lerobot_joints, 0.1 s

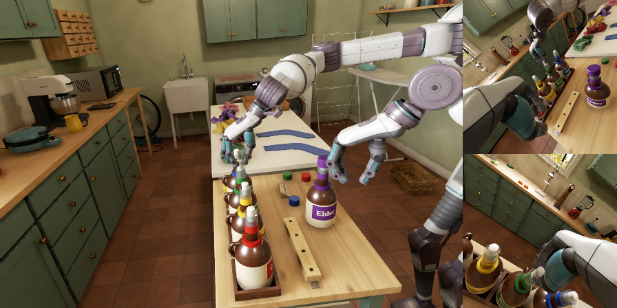R joints 95 23 -93 75 53 -63 62, 881 -26 251, 1 -2 -100, 100 0 1, 11, tips 22 42 153, 34 72 154, 9 75 154. L joints 48 54 -28 119 62 -79 14, 620 251 317, 0 0 -100, -87 50 0, 23, tips 21 -36 153, 34 -79 154, 9 -80 154. Torso joints 553. Camera 925 804 664, -2 -91 -42, -100 6 -8
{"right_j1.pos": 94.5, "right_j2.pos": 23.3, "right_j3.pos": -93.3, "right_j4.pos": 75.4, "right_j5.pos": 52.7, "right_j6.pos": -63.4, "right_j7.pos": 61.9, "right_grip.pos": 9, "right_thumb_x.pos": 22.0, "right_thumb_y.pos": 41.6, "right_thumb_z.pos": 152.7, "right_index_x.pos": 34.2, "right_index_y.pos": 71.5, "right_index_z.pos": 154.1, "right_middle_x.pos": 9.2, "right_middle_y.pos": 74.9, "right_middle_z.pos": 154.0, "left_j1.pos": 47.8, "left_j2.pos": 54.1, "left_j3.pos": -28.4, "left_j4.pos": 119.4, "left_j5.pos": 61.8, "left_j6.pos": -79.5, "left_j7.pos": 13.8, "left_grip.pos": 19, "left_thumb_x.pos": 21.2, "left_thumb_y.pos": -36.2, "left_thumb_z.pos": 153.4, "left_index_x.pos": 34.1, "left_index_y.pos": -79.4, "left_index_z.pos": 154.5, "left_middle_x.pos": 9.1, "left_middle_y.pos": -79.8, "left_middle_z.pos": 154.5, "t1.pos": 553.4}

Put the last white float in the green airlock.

{"right_j1.pos": 93.8, "right_j2.pos": 23.3, "right_j3.pos": -93.4, "right_j4.pos": 75.2, "right_j5.pos": 52.0, "right_j6.pos": -62.9, "right_j7.pos": 62.2, "right_grip.pos": 0, "right_thumb_x.pos": 22.6, "right_thumb_y.pos": 46.2, "right_thumb_z.pos": 151.7, "right_index_x.pos": 32.9, "right_index_y.pos": 69.2, "right_index_z.pos": 153.8, "right_middle_x.pos": 9.2, "right_middle_y.pos": 72.5, "right_middle_z.pos": 153.1, "left_j1.pos": 47.8, "left_j2.pos": 54.1, "left_j3.pos": -28.4, "left_j4.pos": 119.4, "left_j5.pos": 61.8, "left_j6.pos": -79.5, "left_j7.pos": 13.8, "left_grip.pos": 19, "left_thumb_x.pos": 21.2, "left_thumb_y.pos": -35.8, "left_thumb_z.pos": 152.6, "left_index_x.pos": 34.1, "left_index_y.pos": -79.3, "left_index_z.pos": 154.5, "left_middle_x.pos": 9.1, "left_middle_y.pos": -79.7, "left_middle_z.pos": 154.5, "t1.pos": 553.4}
